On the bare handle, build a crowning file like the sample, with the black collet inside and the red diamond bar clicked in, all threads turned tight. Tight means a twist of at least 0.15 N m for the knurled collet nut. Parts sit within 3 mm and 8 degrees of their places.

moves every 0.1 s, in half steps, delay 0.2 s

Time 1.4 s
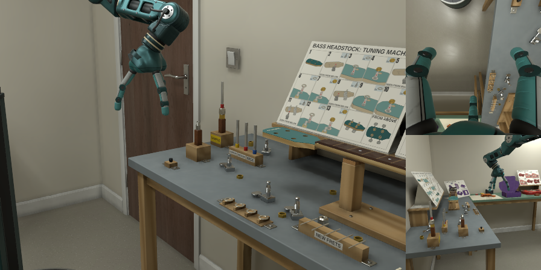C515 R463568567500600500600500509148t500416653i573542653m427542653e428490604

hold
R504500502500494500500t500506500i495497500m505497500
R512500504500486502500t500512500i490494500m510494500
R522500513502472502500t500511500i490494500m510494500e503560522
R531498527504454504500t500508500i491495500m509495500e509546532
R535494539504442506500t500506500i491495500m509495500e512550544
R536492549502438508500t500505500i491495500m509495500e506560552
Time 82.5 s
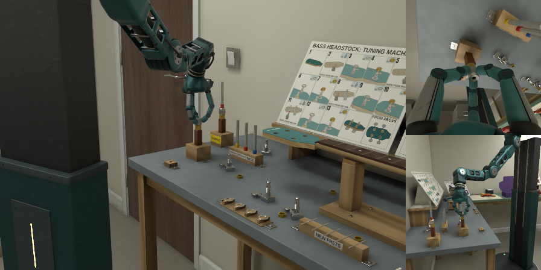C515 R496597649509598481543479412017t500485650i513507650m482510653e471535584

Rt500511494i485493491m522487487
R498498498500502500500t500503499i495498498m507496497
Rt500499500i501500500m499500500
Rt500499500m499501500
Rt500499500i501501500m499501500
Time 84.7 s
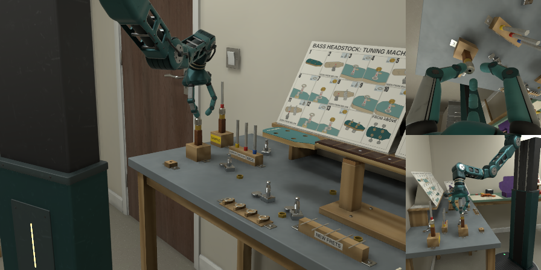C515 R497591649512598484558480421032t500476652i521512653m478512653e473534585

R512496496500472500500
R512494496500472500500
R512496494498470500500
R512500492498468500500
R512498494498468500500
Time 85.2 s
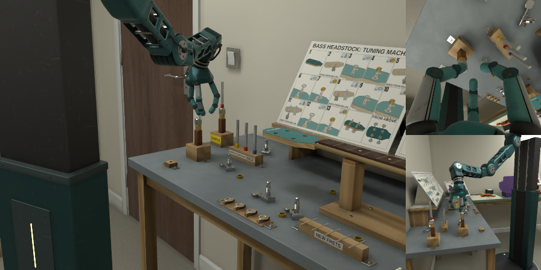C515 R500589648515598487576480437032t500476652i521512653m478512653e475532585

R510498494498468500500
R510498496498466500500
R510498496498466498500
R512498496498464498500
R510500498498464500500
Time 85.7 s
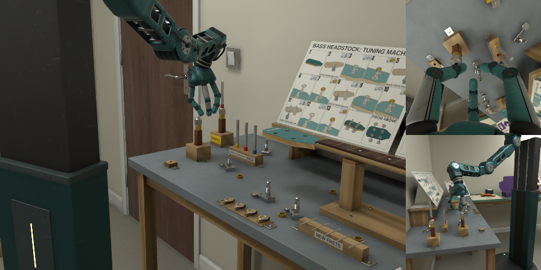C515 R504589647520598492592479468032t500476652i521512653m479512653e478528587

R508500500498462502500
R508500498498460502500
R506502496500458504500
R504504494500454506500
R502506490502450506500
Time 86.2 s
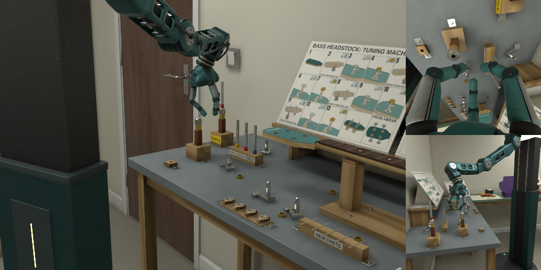C515 R506589646520598499598480505032t500476652i521512653m479512653e481522590

R502508490504448504500
R506514494504444500500
R510516496504438496500
R520514497506426490500
R530510497504416488500
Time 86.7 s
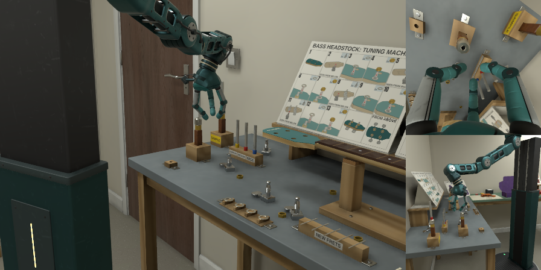C515 R508592645516598511583481553032t500476652i521512653m479512653e482520591

R532504491500410490500
R529496485494408492500
R525488479486410494500
R523484481480412493500
R528494489484414491500
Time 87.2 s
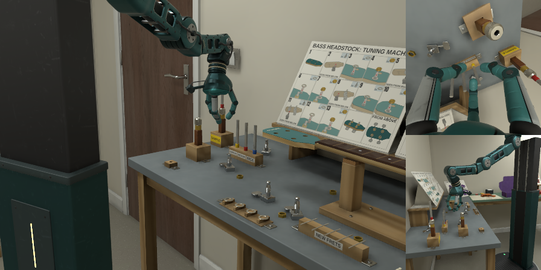C515 R516592641509598520514479597032t500476652i521512653m479512653e482520590

R530504501490416490500
R528506509492418494500
R524502513492418496500
R519496515492422498500
R515494516490426498500
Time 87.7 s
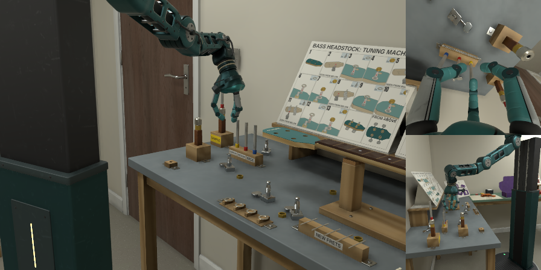C515 R523592641501599513439491578032t500476652i521512653m479512653e481520591

R512492514490428496500
R514492512492428496500
R522494507494430494500
R530494501498432492500
R532500495502430492500
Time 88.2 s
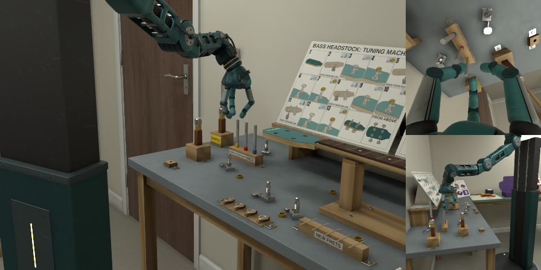C515 R528590644498600503402498521032t500476652i521512653m479512653e480524589

R530504493504430492500
R524508493504430494500
R520510493504434496500
R516510493502448498500
R512508496502464500500
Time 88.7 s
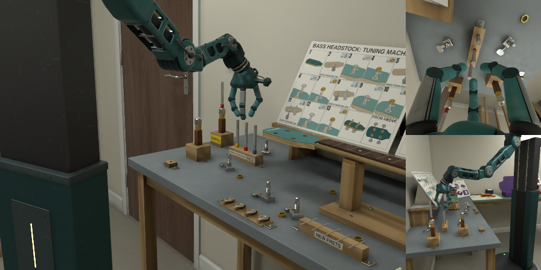C515 R535591643502600506410504457032t500476652i521512653m479512653e481536578

R506504498502480500500
hold
hold
R498508498
R498518496
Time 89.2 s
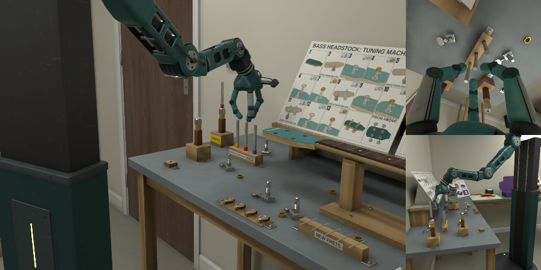C515 R537592642501600507419505442032t500476652i521512653m479512653e483538575

R498532496
R498546498
R498552500
R498548500
R500534500
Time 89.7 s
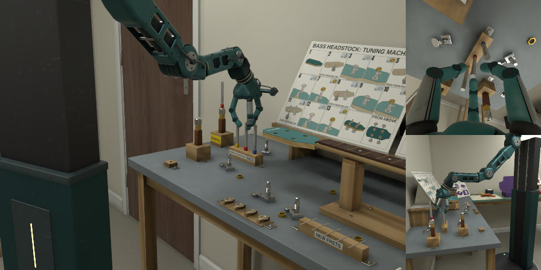C515 R536602642501600507419504442032t500476652i521512653m479512653e482538575

R500520500
R500508500
R500502500
hold
Rt500503500i497499500m503498500
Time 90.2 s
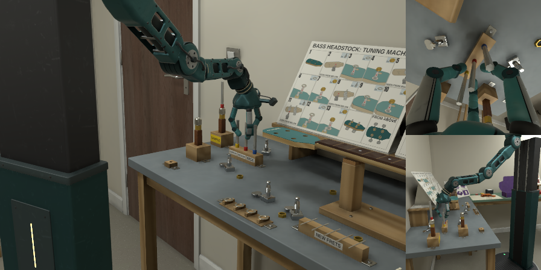C515 R536607642501600507419505442032t500476652i521512653m479512653e483537576

Rt500505500i496497500m505497500
Rt500505500i495497500m505497500
Rt500505500i495497500m505497500
R500500500t500505500i495497500m505497500
Rt500505500i495497500m505497500
Rt500505500i495497500m506497499
Rt500505500i495497500m506497499
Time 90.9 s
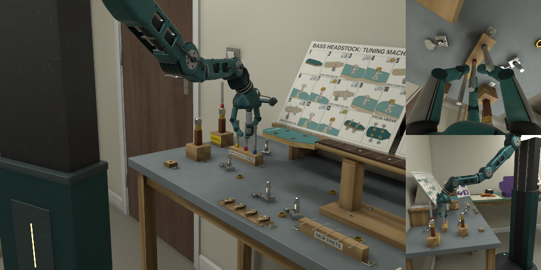C515 R536608642501600507419505442015t500484653i514508653m486508653e483537576

Rt500505500i495497500m505497500
Rt500504498i494497497m506497497
Rt500512493i484491489m516491489
Rt500519488i476486481m525486481
Rt500521487i474485480m526485480
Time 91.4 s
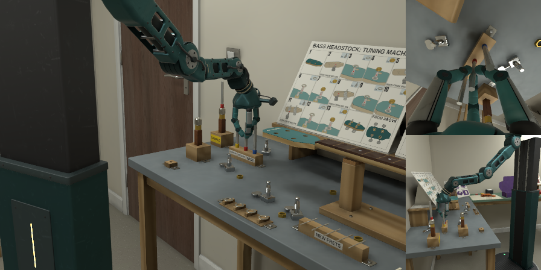C515 R536607642501600507419505442007t500488653i510506653m490506653e483537576

Rt500514492i482489487m519489487
Ri483490488m518489487
hold
hold
R500480500
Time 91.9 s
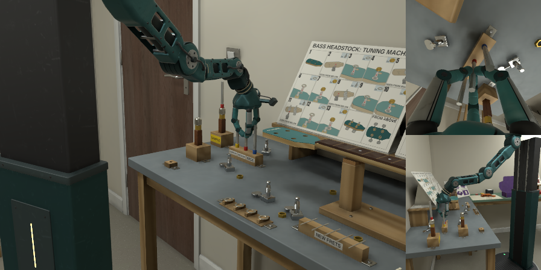C515 R536608642501600507419505442004t500489652i509505652m491505652e483537576

R500462500
R498452500
R494448498498504500500
R474440495498514500500
R452432494498524500500t500514492i481489487m519489487
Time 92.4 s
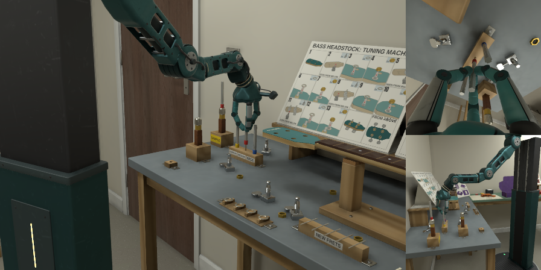C515 R536599642501600507418505443004t500489652i509505652m491505652e482539575

R428428501498534500500t500516490i479488485m521487485
R412426511500542500500t500518488i477487482m524486482
R405430519500546500500t500519488i476486481m525485481
R403434523498548500500
R407440525498546502500
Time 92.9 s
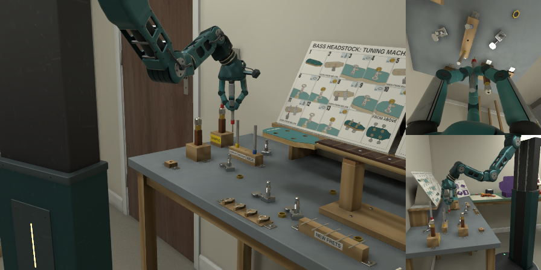C515 R519580642504600507405505469004t500490651i509505652m491505652e470542578

R413448523500542502500
R433464518498532500500
R454476512498520500500
R476488507500510502500t500516491i479488485m522487484
Rt500513493i483490489m518489488
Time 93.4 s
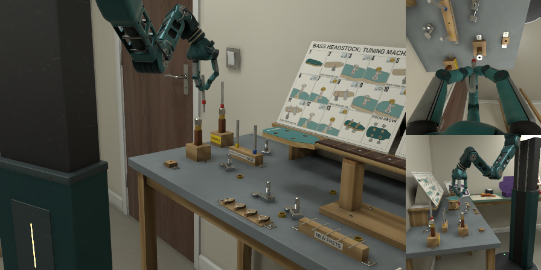C515 R497567648506600505400505505003t500490651i509505652m491505652e461536587

Rm518489488
Rm518489488
R500502500m518489488
R500512498500506504500
R500524496500514508500
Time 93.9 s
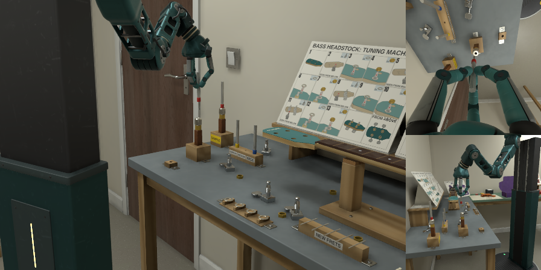C515 R495566648505600505400505508004t500490652i509505652m491505652e460535588

R502530498
R502532500500504502500
R500528500
R500522498
hold
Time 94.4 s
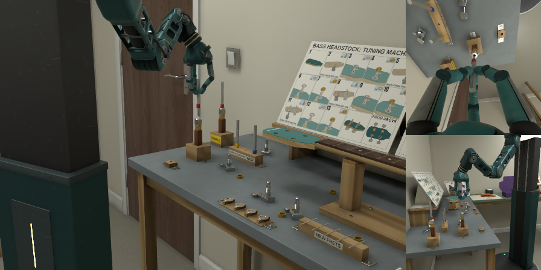C515 R495573648501600505401501514004t500490652i509505652m491505652e461536587

hold
R500500500
R500500500
R500502500t500515492i480489486m520488486
R500508500t500516491i479488485m521487484
R500516500m522487484
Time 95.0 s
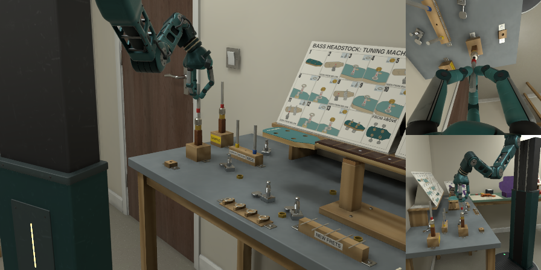C515 R495575648501600505401501514004t500490652i509505652m491505652e461537586

R500520500m522487484
R500522500
R500520500
R500520498
R500522498t500518489i477487483m523486482
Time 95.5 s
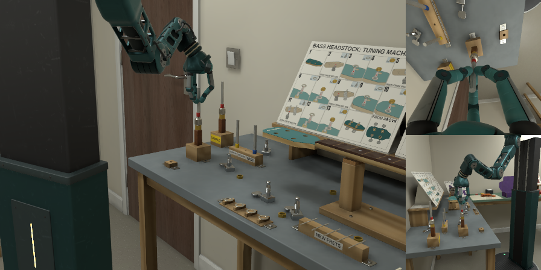C515 R495580648501600505401501514004t500490652i509505652m491505652e461538586

R500524498t500520488i475485481m526484480
R500524500t500522486i472484477m528483476
R500522500t500523485i471483476m529482475
R500514498
R500504498
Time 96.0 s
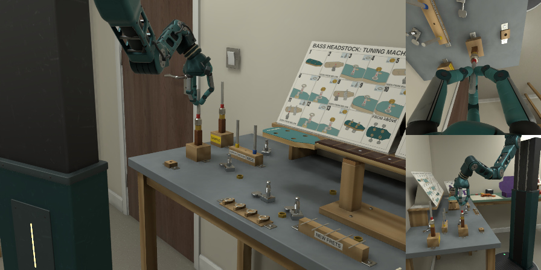C515 R495581648502600506401501514003t500490651i508505651m491505651e461538585

R500496500
R500488500
R500488498t500521487i473484478m527484478
Rt500522486i472484477m528484477
R500496498t500517490i478487483m522487483
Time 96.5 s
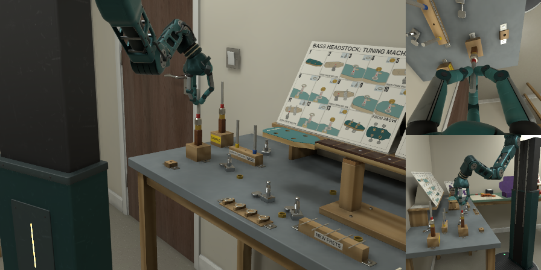C515 R495580648501600505401501514003t500490651i508505651m491505651e461538586

Rt500519489i476486482m524486482
Rt500523485i470483475m530483475
R500504500t500526482i468482471m532481471
R500508500t500518489i477486482m524486482
R500508498t500506497i491495495m509495495
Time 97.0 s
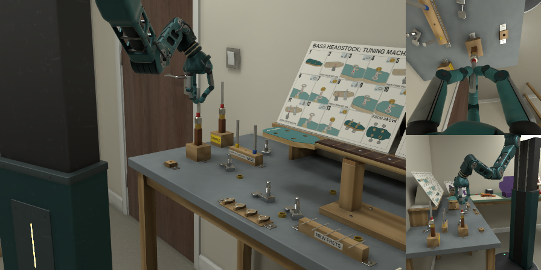C515 R495579648501600505401501514003t500490651i508505651m491505651e461538586

Rt500499500i501500500m499500500
Rt500499500
Rt500498500i501501500m499501500
Rt500498500i501501500m499501500
R500500500t500494500i505503500m495503500
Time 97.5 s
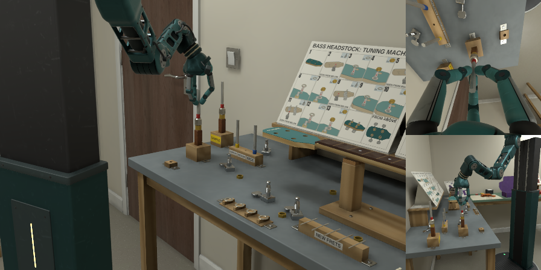C515 R495580648501600505401501514009t500487652i511506652m489506652e461538585

Rt500494500i507504500m493504500
Rm495503500
hold
R500496500t500496500i503502500m497502500
R500480500t500491500i507504500m493504500
R500460500t500492501
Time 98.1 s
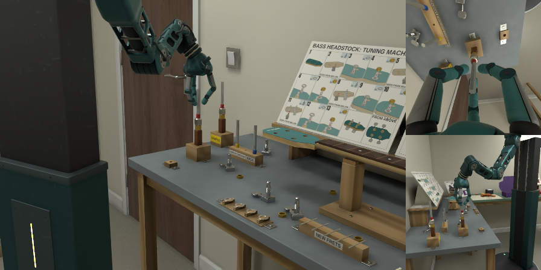C515 R495580648501600505401501514023t500481652i517510652m483510652e461538585

R500440500
R504428500
R522434491
R543446482
R573460471
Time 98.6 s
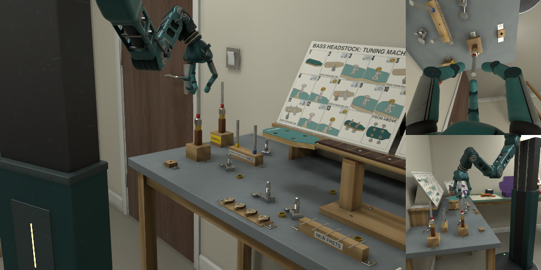C515 R496566648502600505401501514039t500472653i524514652m476514652e463534589

R593470463
R581480467
R553488478
R524496489
R504500498
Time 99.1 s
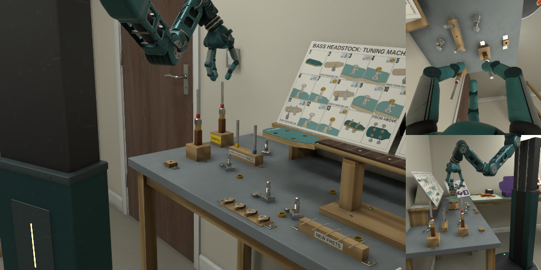C515 R514558640501600505401500514039t500472653i524514652m476514652e472532587

hold
R500500500
hold
hold
hold
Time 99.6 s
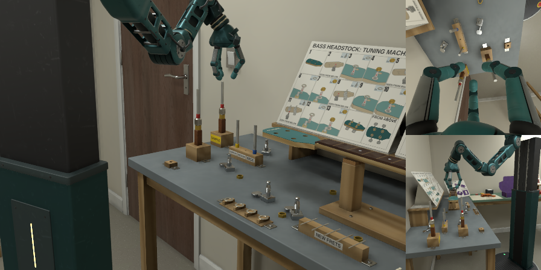C515 R517557639501600505401501514039t500472653i524514652m476514652e474531586

hold
hold
hold
hold
hold
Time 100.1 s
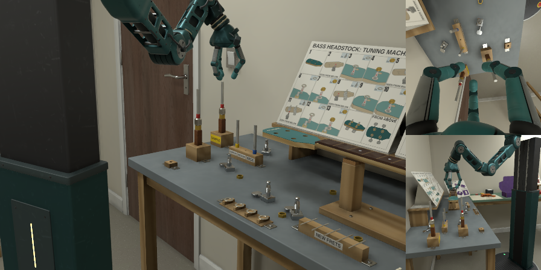C515 R517557639502600505401501514039t500472653i524514652m476514652e474531586

hold
hold
hold
hold
hold
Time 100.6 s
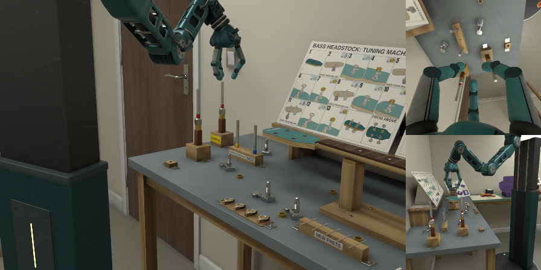C515 R517557639501600505401501514039t500472653i524514652m476514652e474531586

hold
hold
hold
hold
hold
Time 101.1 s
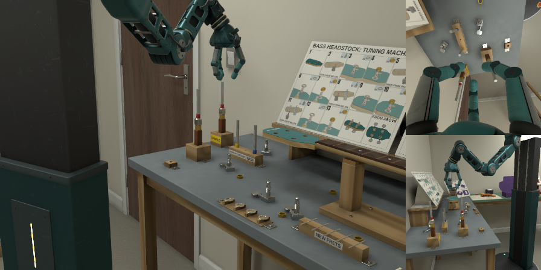C515 R517557639501600505401501514039t500472653i524514652m476514652e474531586

done
